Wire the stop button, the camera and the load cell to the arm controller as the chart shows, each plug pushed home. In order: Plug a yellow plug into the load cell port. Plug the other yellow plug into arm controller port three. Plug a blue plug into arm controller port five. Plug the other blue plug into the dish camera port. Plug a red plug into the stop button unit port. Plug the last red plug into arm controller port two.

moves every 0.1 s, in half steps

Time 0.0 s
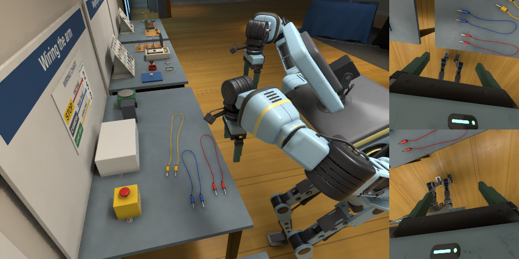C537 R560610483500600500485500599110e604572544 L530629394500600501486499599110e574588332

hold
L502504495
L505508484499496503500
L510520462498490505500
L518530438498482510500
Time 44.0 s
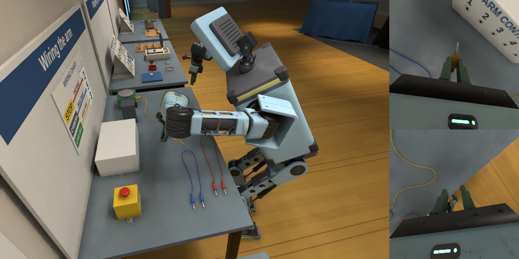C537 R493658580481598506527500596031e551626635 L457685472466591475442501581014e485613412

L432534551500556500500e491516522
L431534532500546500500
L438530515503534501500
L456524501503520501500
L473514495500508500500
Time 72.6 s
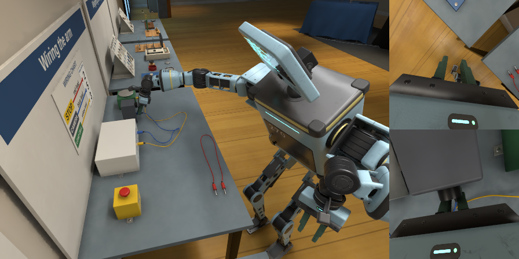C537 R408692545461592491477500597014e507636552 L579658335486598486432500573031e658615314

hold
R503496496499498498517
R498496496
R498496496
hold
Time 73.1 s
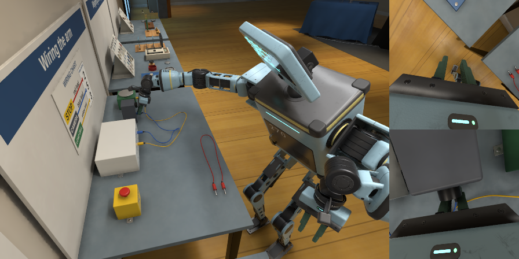C537 R408692545462592491477500597014e506636550 L579658335486598486432500573031e658615314

R505486497
R515470495
R539452490500494500500
R560438473500486500500
R576436451500480500500
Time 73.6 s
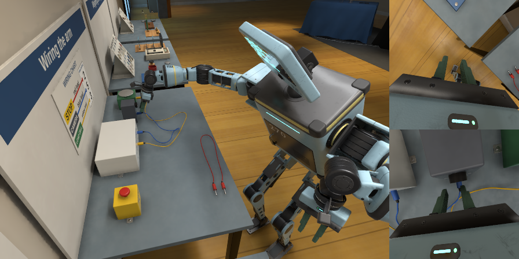C537 R415682542462592489472500596031e513632559 L579658335486598486432500573031e658615314

R584446430497474499500
R588460417499470498500
R587468410499468498500
R586476407499466498500
R584482403497466499500
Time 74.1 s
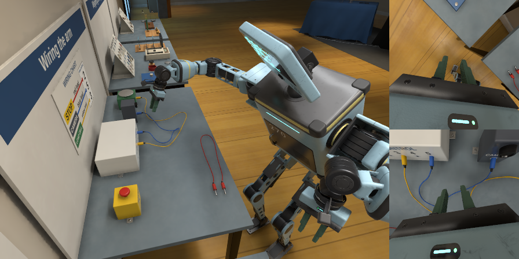C537 R438671520466592480448500585031e525627570 L579658335486598486432500573031e658615314

R582488400497468499500
R580492400499468498500
R579496399499468498500
R579496399499468498500
R579498399499468498500
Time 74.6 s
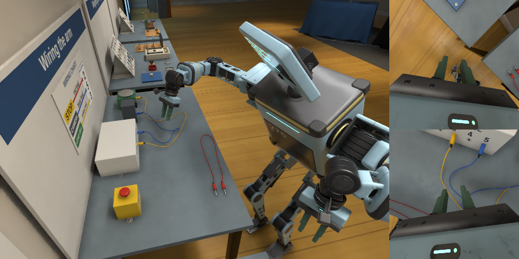C537 R460669494473592470425500567031e525627570 L579658335486598486432500573031e658615314

R577500398499468498500
R577504398499468498500e463508469 Le501500502
R577504398500468500500e457506463
R577502398498468501500e452510452
R577506398499468498500e447514441
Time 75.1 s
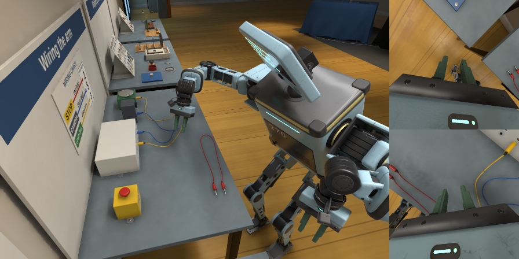C537 R481669467483592464409500542031e514630561 L579658335486598486432500573031e658615314

R575506399499468498500e444514432
R575508399498468501500e444514423
R575512399498468501500e445518411
R573512399499468498500e448518403
R572516398499468498500e453518396
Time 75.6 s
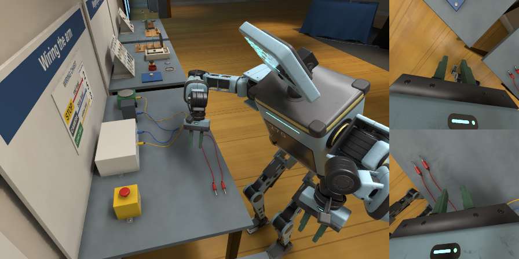C537 R502671440495591460401500514031e499634539 L579658335486598486432500573031e658615314

R571520399497468499500e462520391
R569526399498470501500e470522390
R562534405500472500500e479524390
R548542421500476500500
R529548441499480498500
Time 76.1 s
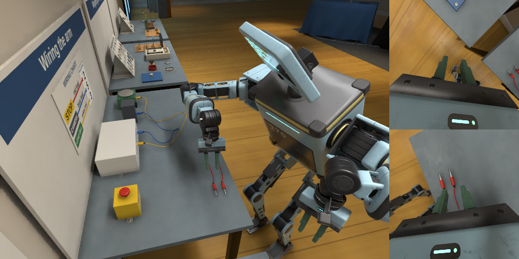C537 R519679414505591460401500487031e492640510 L579658335486598486432500573031e658615314

R513538467497488499500
R500524487498494501500
R496512497
hold
hold
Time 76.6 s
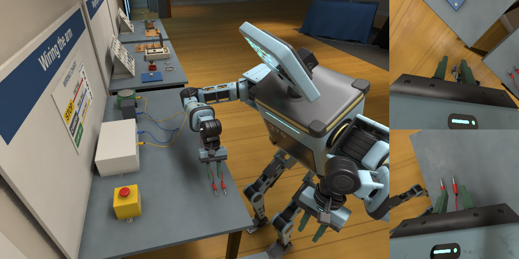C537 R520685410508591460402500481031e492644506 L579658335486598486432500573031e658615314

hold
R502512499
R503528496
R503542496500502500500
R503548496498502501500
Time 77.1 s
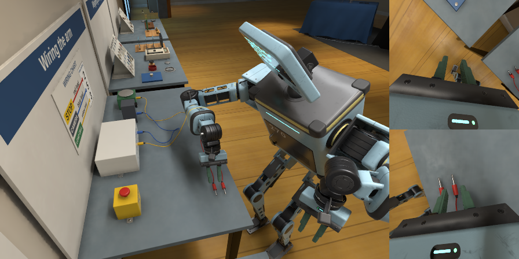C537 R521692409508591459402500482031e493647506 L579658335486598486432500573031e658615314

R504548498
R502544499
R500532500
R500520500
hold
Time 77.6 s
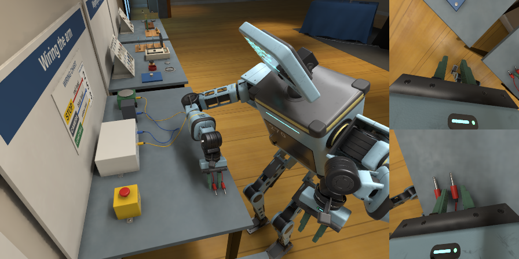C537 R521701409508591459402500482031e495652506 L579658335486598486432500573031e658615314

R500502500
R500500500500500500469
Re497492499
hold
hold
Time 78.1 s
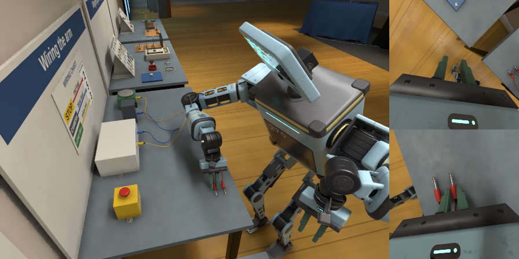C537 R521701409508591459402500482014e494651506 L579658335486598486432500573031e658615314

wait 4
R500502500
hold
hold
R500488500
R497472499500504500500
R490446494500516500500
R480426490500532500500
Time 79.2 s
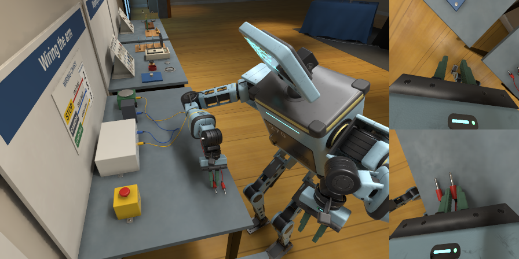C537 R520695408506591458401500487014e494649506 L579658335486598486432500573031e658615314

R465422484501544502500
R449432478503552501500
R432452471502556499500
R422470465500558500500e499476461
R418490465501556502500e501484457
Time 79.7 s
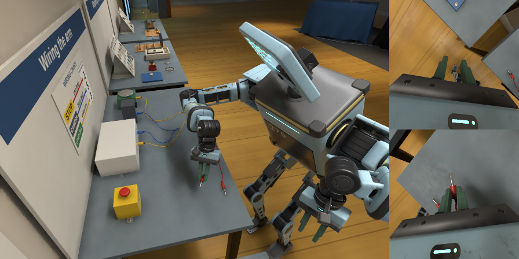C537 R506680402487591461406501533014e492641498 L579658335486598486432500573031e658615314

R418502465501556502500e503492456
R416512465501556502500e506500453
R417516467501556502500e508502449
R419520471501556502500e511504446
R418524473500558500500e514506442
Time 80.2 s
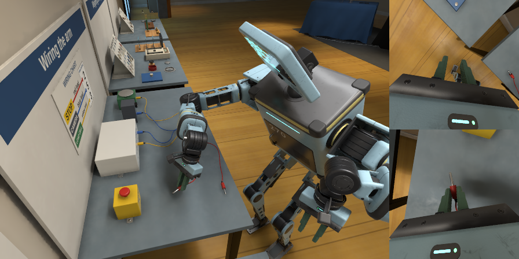C537 R484682393470592474435500576014e494641484 L579658335486598486432500573031e658615314

R419528475500556500500e517504438
R424530477501552502500e520504441
R430530481501544502500e522504445
R442530486500532500500
R460524491498518501500
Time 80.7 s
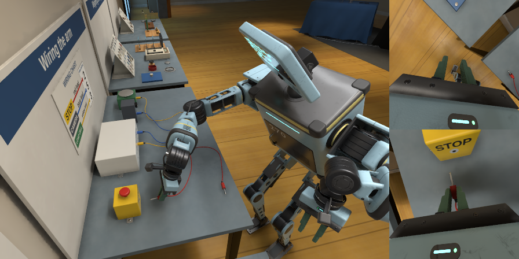C537 R466689387463592489471500596014e499642469 L579658335486598486432500573031e658615314

R475514494499508503500
R488506499
hold
hold
R495500504
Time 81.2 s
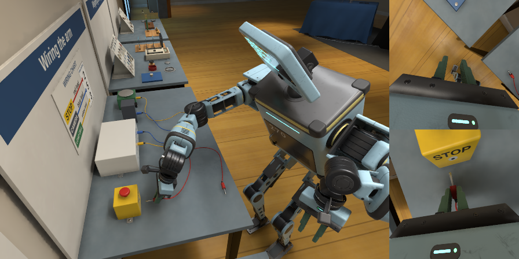C537 R461692386462592491477500597014e500642467 L579658335486598486432500573031e658615314

R490498507
R485498510
R480498510
R478498506
R480498501
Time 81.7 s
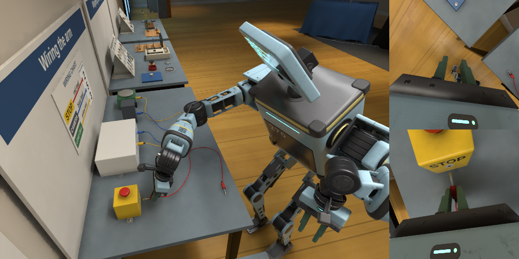C537 R457692388462592491477500597014e499642468 L579658335486598486432500573031e658615314

R483500497
R482500495
R484500495
R484498495
R479500494
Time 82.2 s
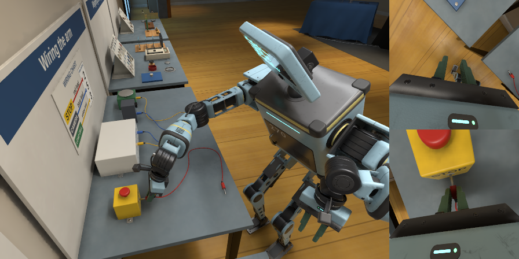C537 R452691388462592491477500597014e501641465 L579658335486598486432500573031e658615314

R481500494
R481500494
R477500494
R476500492
R471500492
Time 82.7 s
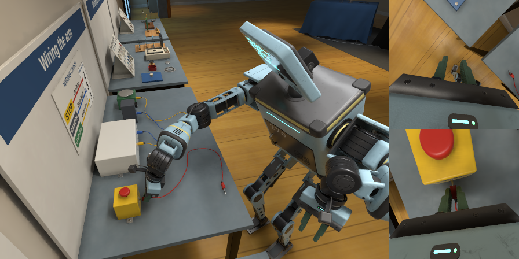C537 R450691387464593492477499597014e503640461 L580658335486598486432500573031e658615314

R463500489
R461500488495500504500
R471498490
hold
R490498494
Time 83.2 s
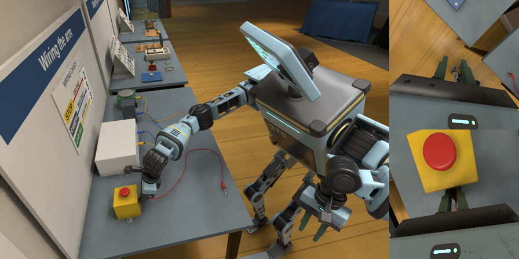C537 R447692386465593492477499597014e505639457 L579658335486598486432500573031e658615314

R496498497
R503498496
R505498497
R506498499
hold
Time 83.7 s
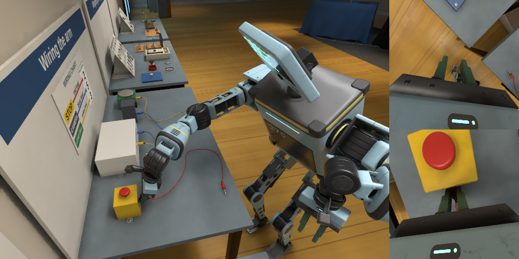C537 R447692386463592491477500597014e503640461 L579658335486598486432500573031e658615314

hold
R503498496500500500517
R501498497
R499498498
R498498501
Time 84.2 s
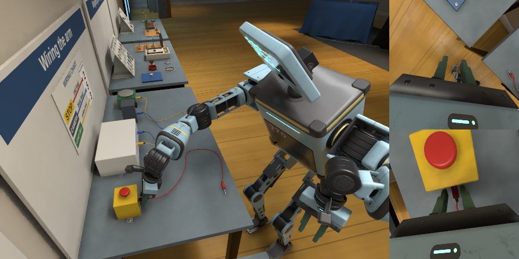C537 R447691386463592491477500597031e504640460 L579658335486598486432500573031e658615314

R504488500
R514474502500498500500
R535454507500488500500e474482542
R554440516500478500500e465478564
R572440520500464500500e465484578
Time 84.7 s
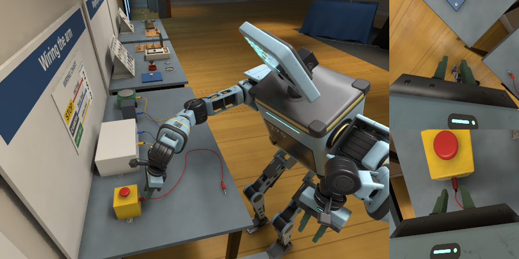C537 R454682388463592487469500595031e499637468 L579658335486598486432500573031e658615314

R586452525500454500500e469492578
R596468528500446500500e474500575
R604478529500444500500e481500570
R609488531501442497500
R611494530501442497500
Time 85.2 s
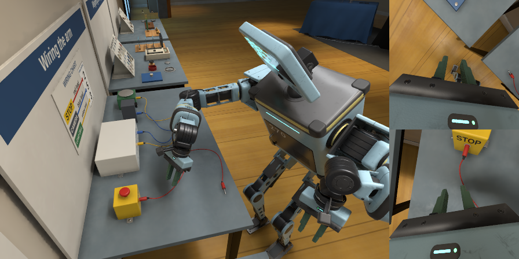C537 R479673395471591471429500570031e493636488 L579658335486598486432500573031e658615314

R612502532499442498500
R610506533499442498500
R610510533499442498500e499510538
R612512532499442498500e500508531
R610518533502442499500e501512524
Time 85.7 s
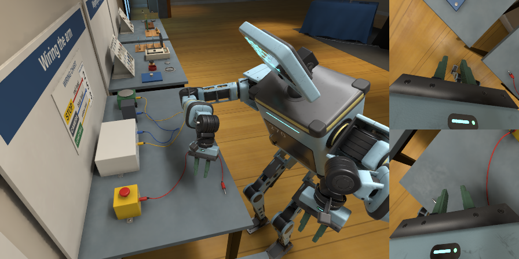C537 R509675404489591460403500525031e492639500 L579658335486598486432500573031e658615314

R605526533502444499500e502516517
R592534528499450498500
R571540523499458498500
R547536515499472498500
R523528506501484497500
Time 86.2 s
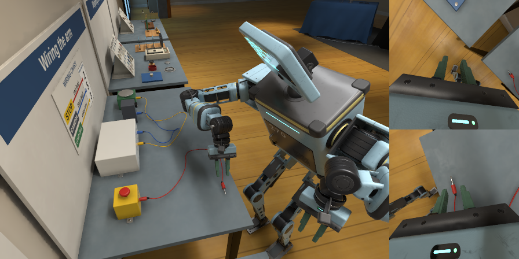C537 R530683411506591459401499484031e493645503 L579658335486598486432500573031e658615314

R507516501
hold
R500500500500500500500
hold
hold
R500510500
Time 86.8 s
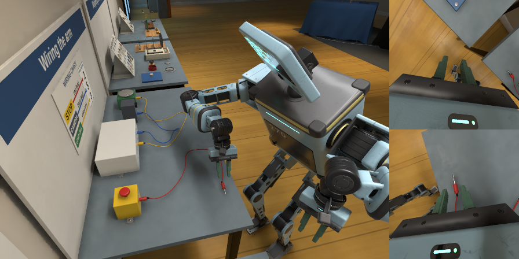C537 R531685411508591459402500481031e493646504 L579658335486598486432500573031e658615314

R499522498
R501538497
R500546496498502501500
R501548497
R502546499
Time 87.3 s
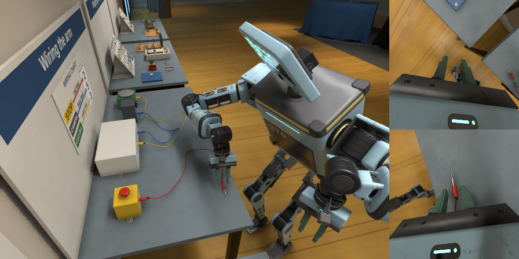C537 R531695410507591458402500482031e494652504 L579658335486598486432500573031e658615314

R502536499
R500524500
R500514500
hold
R500500500
